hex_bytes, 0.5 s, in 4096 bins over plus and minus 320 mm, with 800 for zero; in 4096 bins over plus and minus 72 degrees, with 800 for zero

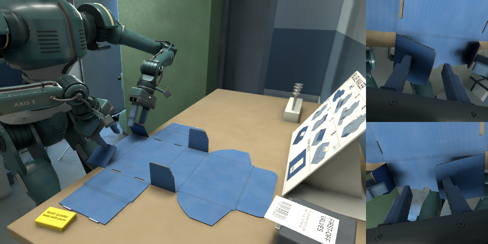R -216 347 689, 25 85 46, -38 53 -76, 50. L -158 352 808, -22 86 -46, -39 -51 -77, 50. Base. Camera 1210, 1 39 92, 100 -2 0

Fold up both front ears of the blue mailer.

8008168AB8658088028BD7FE7ED8AF7AB8048028C0800800800
